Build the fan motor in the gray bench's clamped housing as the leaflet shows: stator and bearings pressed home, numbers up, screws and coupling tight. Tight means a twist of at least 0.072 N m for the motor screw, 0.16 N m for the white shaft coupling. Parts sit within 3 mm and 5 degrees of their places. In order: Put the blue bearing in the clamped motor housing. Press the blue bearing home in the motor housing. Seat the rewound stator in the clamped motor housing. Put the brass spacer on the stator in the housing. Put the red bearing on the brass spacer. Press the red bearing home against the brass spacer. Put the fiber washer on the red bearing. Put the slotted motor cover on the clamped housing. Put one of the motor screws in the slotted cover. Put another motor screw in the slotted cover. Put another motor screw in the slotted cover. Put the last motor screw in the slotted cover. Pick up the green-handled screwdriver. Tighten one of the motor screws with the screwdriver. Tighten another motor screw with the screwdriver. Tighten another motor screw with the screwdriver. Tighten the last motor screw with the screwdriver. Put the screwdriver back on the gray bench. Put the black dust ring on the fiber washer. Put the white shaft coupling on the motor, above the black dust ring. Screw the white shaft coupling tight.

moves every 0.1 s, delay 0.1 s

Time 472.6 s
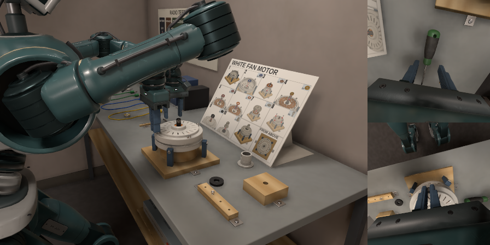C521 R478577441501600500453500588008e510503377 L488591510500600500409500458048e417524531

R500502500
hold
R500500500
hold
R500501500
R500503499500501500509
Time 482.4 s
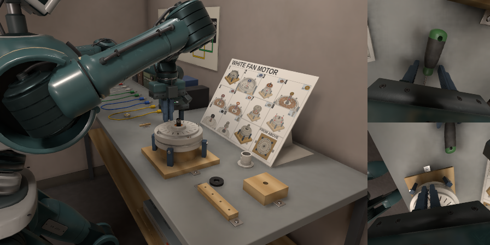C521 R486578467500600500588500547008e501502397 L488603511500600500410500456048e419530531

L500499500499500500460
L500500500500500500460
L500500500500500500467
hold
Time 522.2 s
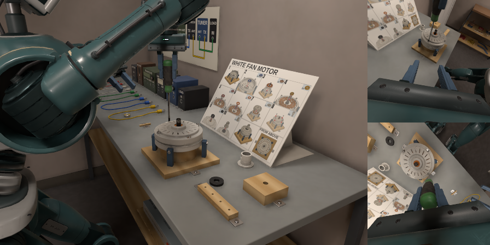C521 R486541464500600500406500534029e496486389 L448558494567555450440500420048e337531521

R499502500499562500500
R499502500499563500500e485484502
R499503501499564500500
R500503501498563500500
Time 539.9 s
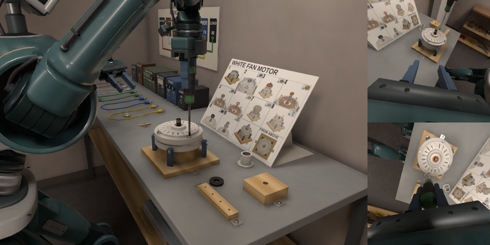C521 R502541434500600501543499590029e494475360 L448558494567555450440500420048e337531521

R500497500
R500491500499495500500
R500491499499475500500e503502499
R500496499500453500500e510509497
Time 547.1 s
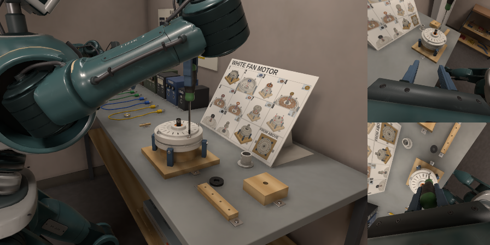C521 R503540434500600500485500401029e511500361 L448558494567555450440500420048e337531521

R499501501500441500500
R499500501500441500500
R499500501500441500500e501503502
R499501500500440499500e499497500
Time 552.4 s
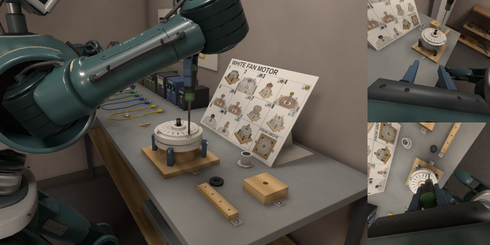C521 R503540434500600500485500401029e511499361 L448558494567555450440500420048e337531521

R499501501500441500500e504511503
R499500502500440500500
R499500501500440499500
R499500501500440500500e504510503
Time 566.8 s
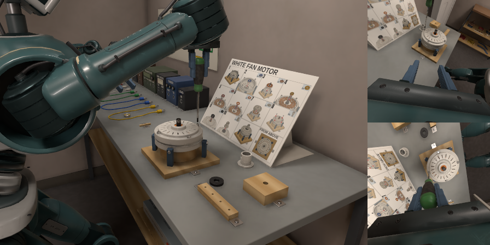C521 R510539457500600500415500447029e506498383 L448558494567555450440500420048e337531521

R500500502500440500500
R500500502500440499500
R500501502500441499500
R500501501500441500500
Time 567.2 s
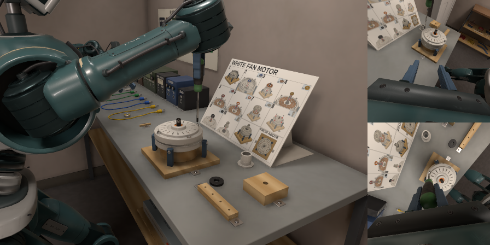C521 R510540458500600501487501401029e507501384 L448558494567555450440500420048e337531521

R499500501499440500500
R499500501500440499500
R499501501500444499500e501503501
R500504500500465500500
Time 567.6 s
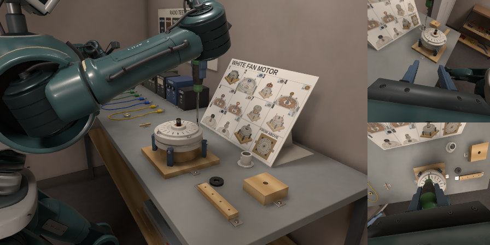C521 R510540458500600501567501425029e508504385 L448558494567555450440500420048e337531521

R500505500500491500500
R500504500500522500500
R500502500500546500500
R501501499500558501500
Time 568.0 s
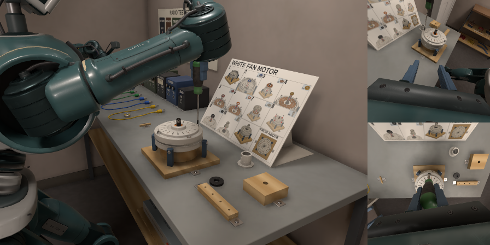C521 R510541458500600500547500412029e508504385 L448558494567555450440500420048e337531521

R501501499501559501500
R500501499501560501500
R499501499500559501500e497491497
R499501499500559501500
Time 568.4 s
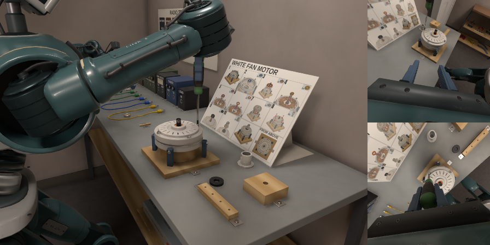C521 R510541457500600500463500407029e508501384 L448558494567555450440500420048e337531521

R499502499500559501500
R499502499501560501500
R499502499501560501500
R499502500500559501500e495490498
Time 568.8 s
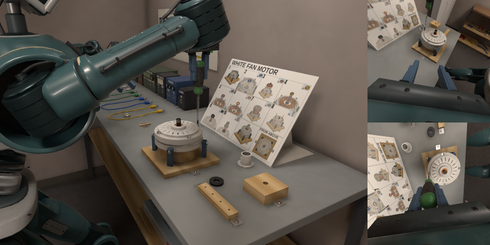C521 R510541457500600501405500470029e506498383 L448558494567555450440500420048e337531521

R499502500500559501500
R498502500500559500500
R498502500500560500500
R499502501500560501500
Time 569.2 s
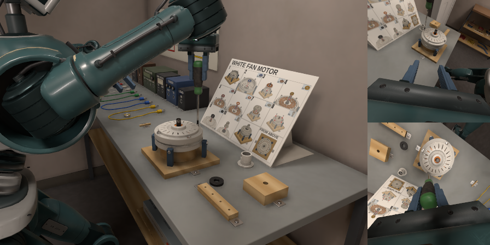C521 R509541457500600501416500554029e504493382 L448558494567555450440500420048e337531521

R499502501500560501500
R499502501500559501500e492488501
R499502501500560500500
R499503501499560500500
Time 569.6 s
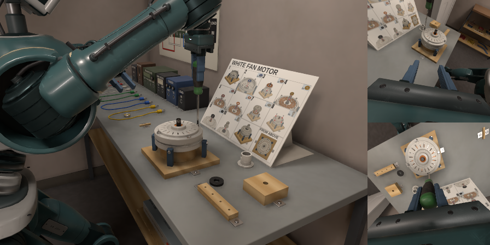C521 R509541457500600501488499599029e501488382 L448558494567555450440500420048e337531521

R500503501499559500500
R500503501500559501500
R501503501499556501500
R500503501499535500500
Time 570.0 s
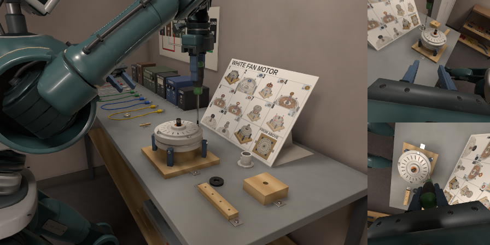C521 R509541458500600501567499574029e497484383 L448558494567555450440501420048e337531521

R500503500499513500500
hold
hold
R500497499
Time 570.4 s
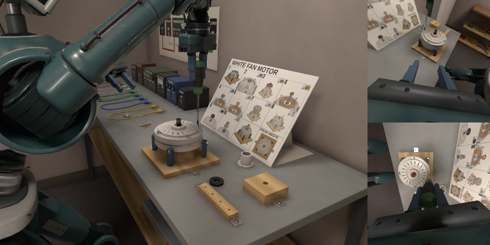C521 R509541458500600501576499565029e497483384 L448558494567555450440500420048e337531521

R500491499499496500500
R500491499499475500500e500500500
R499496500500453500500
R500500499500442500500
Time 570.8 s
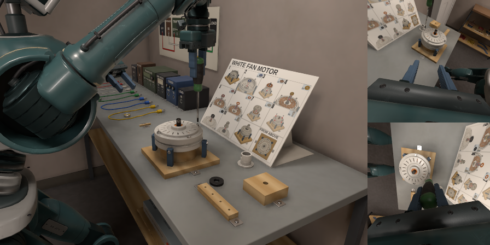C521 R509539458500600500549500587029e497484383 L448558494567555450440500420048e337531521

R500500499500440500500
R500500499500441500500
R500500499500440500500
R501500499500441500500
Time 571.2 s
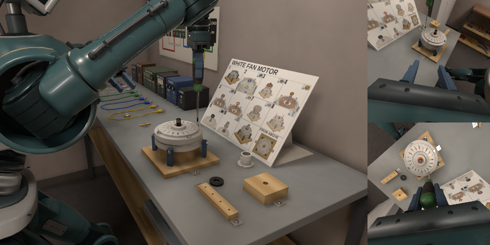C521 R509539457500600500464500593029e502490383 L448558494567555450440500420048e337531521

R501501499500441499500e506509499
R501501500500440500500
R501500500500440500500
R502500500500441500500
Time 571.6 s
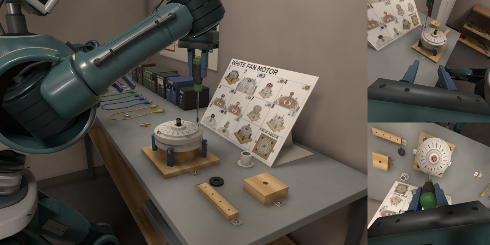C521 R510539457500600500405500531029e504494383 L448558494567555450440500420048e337531521

R502500500500441500500e504508500
R501500501500440500500
R501501501500440500500
R501501501500440500500
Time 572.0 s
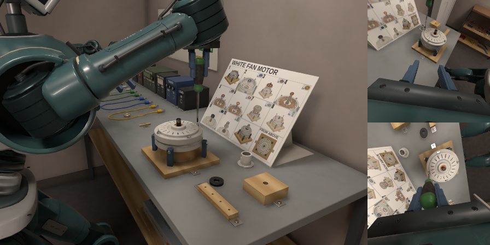C521 R510539457500600500415500447029e506498383 L448558494567555450440500420048e337531521

R501500501500441500500
R500500502500440499500
R500501502500440499500e502506502
R499500501500441500500
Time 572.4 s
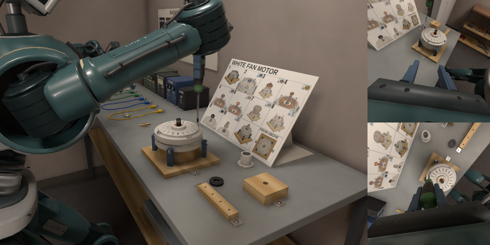C521 R510540458500600500487500401029e508502384 L448558494567555450440500420048e337531521

R499500501500441500500
R499500501500440500500
R499501501500444499500
R499504501500465499500
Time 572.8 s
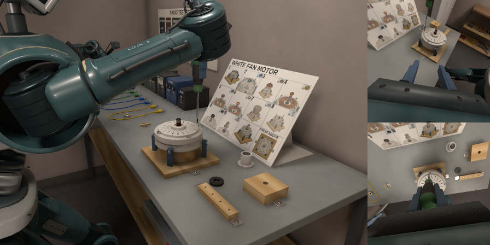C521 R510540458500600501567501426029e509505385 L448558494567555450440500420048e337531521

R500506500500491500500
R500505500500522501500
R500502500500547501500e498493497
R500501499500558501500
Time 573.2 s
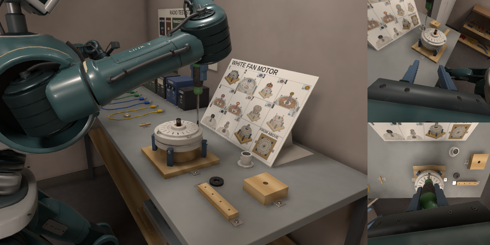C521 R510541458500600500547500412029e508505385 L448558494567555450440500420048e337531521

R500501499500559501500
R500501499501560501500
R500501499501559501500
R500501499501559501500
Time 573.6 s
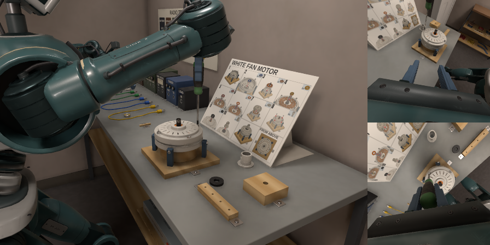C521 R510541457500600500463500407029e508502384 L448558494567555450440500420048e337531521

R499501499500559501500e497491497
R499502499500559501500
R498502499500560501500
R499502499500560501500
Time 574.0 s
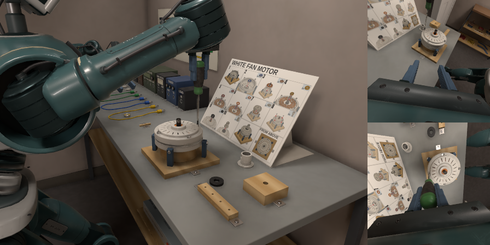C521 R510541457500600500405500469029e506498383 L448558494567555450440501420048e337531521

R499502500500560501500
R498502500500559501500e495489498
R498502500500560500500
R498502501500560500500
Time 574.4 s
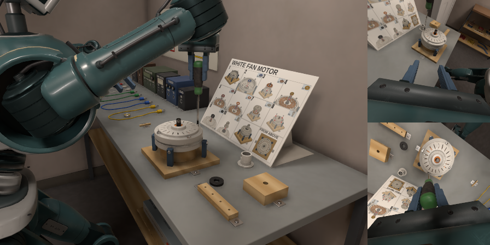C521 R509541457500600501416500554029e504493382 L448558494567555450440500420048e337531521

R499502501500560501500
R499502501500558501500
R499502501500559501500
R499502501500559500500e490487502
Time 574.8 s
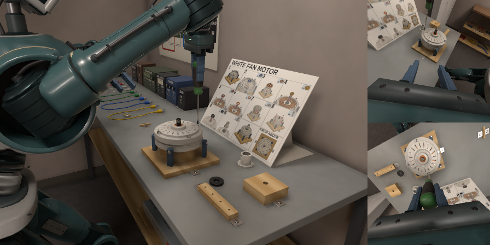C521 R509541457500600501488499599029e502490382 L448558494567555450440500420048e337531521

R500503501499560500500
R500503501499559501500
R501503501499555501500
R500503500499535500500
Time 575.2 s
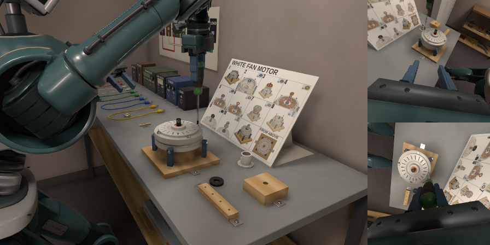C521 R509541458500600501567499574029e498485383 L448558494567555450440500420048e337531521

R500503500499514500500
hold
hold
R500496499
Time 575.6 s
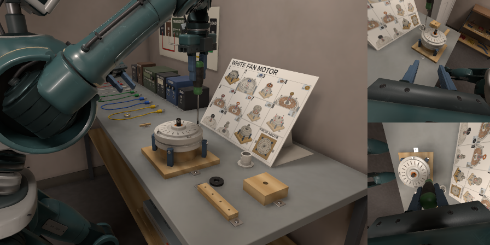C521 R509541458500600501576499565029e497484384 L448558494567555450440500420048e337531521

R500491499499495500500
R500491499499475500500
R499496499500453500500
R500500499500442500500
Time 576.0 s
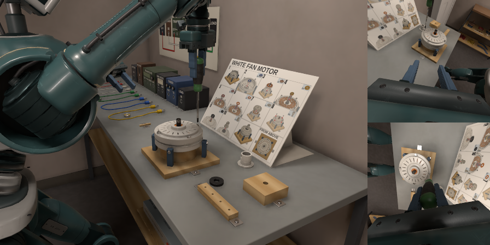C521 R509539458500600500548500587029e498485383 L448558494567555450440500420048e337531521

R500500498500441500500e508509497
R500500499500440500500
R501500499500440500500
R501501499500440500500
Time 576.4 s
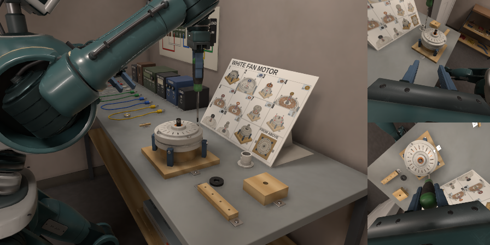C521 R509539457500600500463500593029e502490383 L448558494567555450440500420048e337531521

R501501500500441500500
R501500500500441500500
R502500500501441500500e505508499
R502501500501441500500
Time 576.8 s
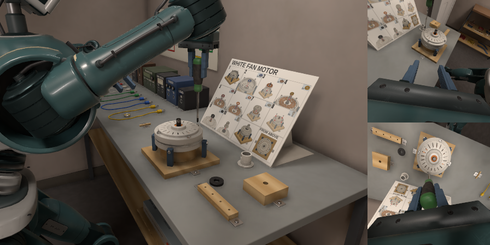C521 R510539457500600500405499531029e505495383 L448558494567555450440500420048e337531521

R501500500500440499500
R501500501500440499500
R501500501500441500500
R501501501500441500500
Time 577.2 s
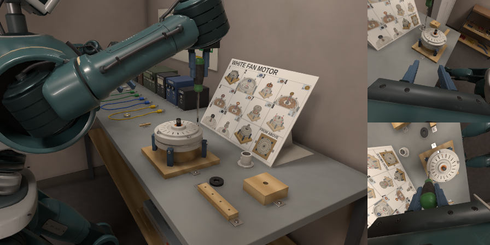C521 R510540457500600501415500447029e507499383 L448558494567555450440500420048e337531521

R500501501500441499500
R500501502500440499500e501505503
R499500502499440499500
R500500501499440499500
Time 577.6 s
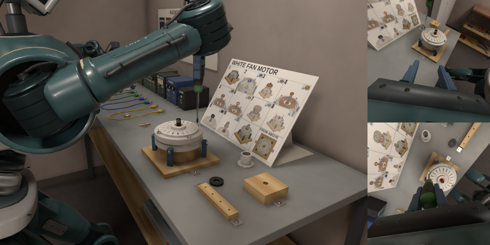C521 R510540458500600500487500401029e508502384 L448558494567555450440500420048e337531521

R500500501500440500500
R499500501500441500500
R499501501500444500500
R499504501500464500500
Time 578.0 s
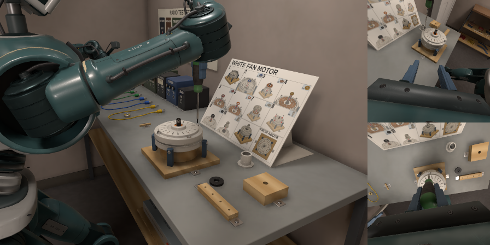C521 R510540458500600501567501426029e509506386 L448558494567555450440500420048e337531521

R500506500500491500500
R500504499500523500500
R500502499500547500500e499494497
R500501499500557501500
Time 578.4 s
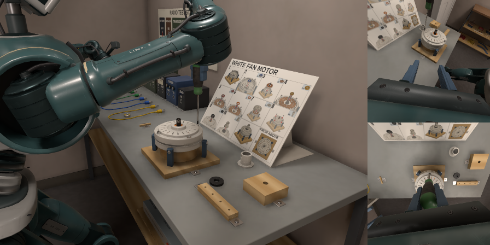C521 R510542458500600500548500412029e509505385 L448558494567555450440500420048e337531521

R500501499500559501500
R500501499500559501500
R500501499500560501500e498492496
R500501499501560501500
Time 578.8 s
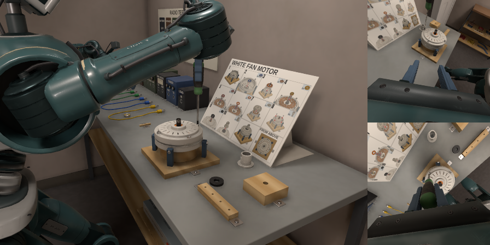C521 R510542457500600500463500407029e508502384 L448558494567555450440500420048e337531521

R499501499501559501500
R499502499500560501500
R499502500500560501500
R499502500500560501500e496491497
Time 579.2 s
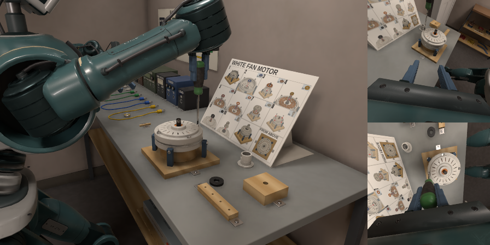C521 R510542457500600500405500469029e507499383 L448558494567555450440500420048e337531521

R498502500501560501500
R498502500500560500500
R498502501500560500500
R499502501500560501500e494489499
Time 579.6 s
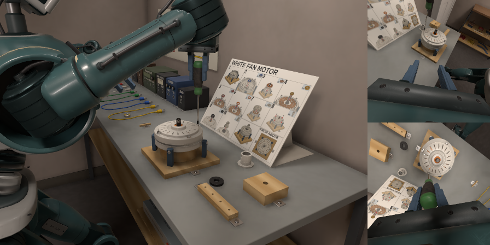C521 R509542457500600500416500554029e505495382 L448558494567555450440500420048e337531521

R499502501500560501500
R499502501500560500500
R499502501500560500500
R499502501500560500500
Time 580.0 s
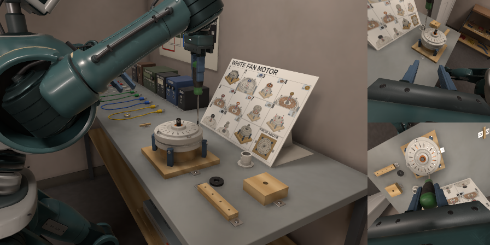C521 R509541457500600501488499599029e502490382 L448558494567555450440500420048e337531521

R500502501500560500500
R500503501499559500500e490488503
R501503501499556501500
R501503500499535501500
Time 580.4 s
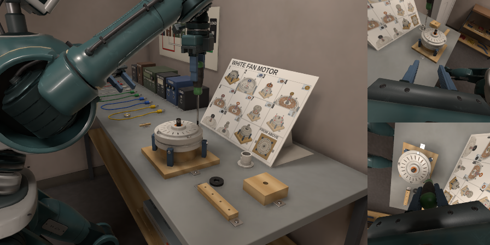C521 R509541458500600501567499574029e499485383 L448558494567555450440500420048e337531521

R500503500499513500500
hold
hold
R500496499
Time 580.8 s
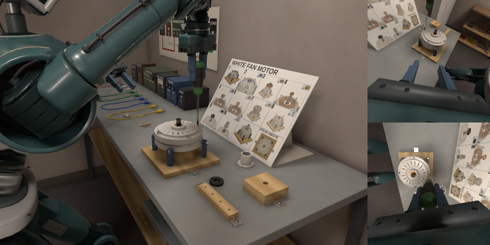C521 R509541458500600501576499565029e498485383 L448558494567555450440500420048e337531521

R500491499499496500500
R500491499499475500500
R499497499500453500500
R500500499500443500500
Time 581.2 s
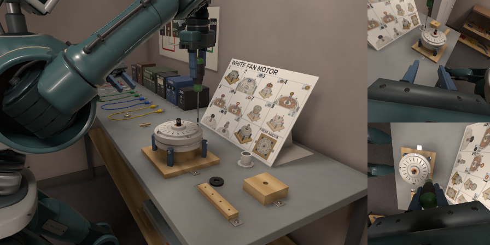C521 R509539457500600500549500587029e499486383 L448558494567555450440500420048e337531521

R500500499500440500500
R500500499500440500500e507509498
R501501499500440500500
R501500499500441500500
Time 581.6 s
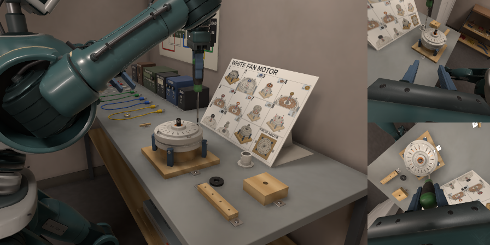C521 R509539457500600500464500593029e503490383 L448558494567555450440500420048e337531521

R501500500500440500500
R501500500500440500500
R501500500501441500500
R502500500501441500500
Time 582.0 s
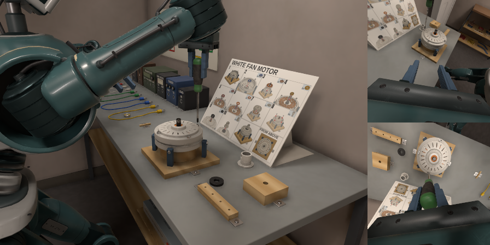C521 R510539457500600500405499531029e505496383 L448558494567555450440500420048e337531521

R502501500500441499500e503507501
R501501501500440499500
R500500501500440500500
R501500501500440500500
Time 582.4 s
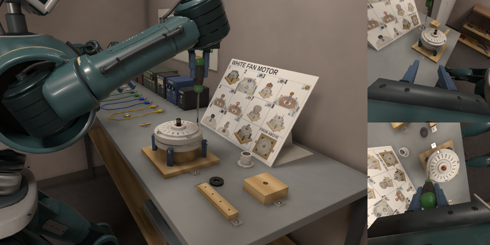C521 R510540457500600501415500447029e507499383 L448558494567555450440500420048e337531521

R500500501500440499500
R500501502500440499500
R500501502499441499500
R500500501500441500500e501504503
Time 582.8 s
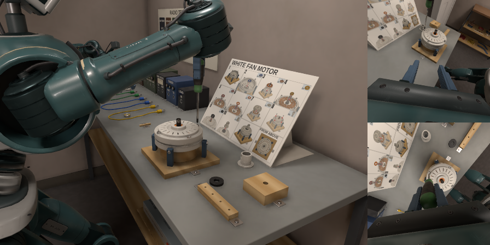C521 R510540458500600500487500401029e508503385 L448558494567555450440500420048e337531521

R499500501500440500500
R499500501500441499500
R499501501500444499500
R499503501500465500500
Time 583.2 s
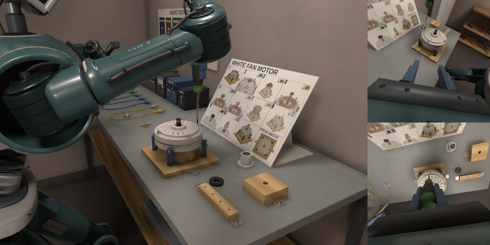C521 R510540458500600501566501425029e509506385 L448558494567555450440500420048e337531521

R499506500499490500500
R500505499500521500500
R500502499500544501500
R501501499500554501500
